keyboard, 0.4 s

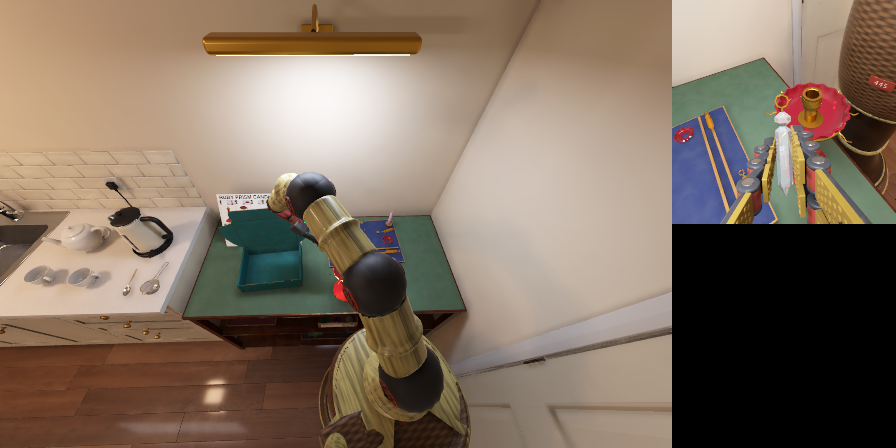R -24 801 524, 73 61 -31, -42 3 -91, 16. Base. Camera 1079, 0 78 62, 100 0 0

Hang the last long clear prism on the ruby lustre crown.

> a48 f17 s48 k5 q16 l15 x16
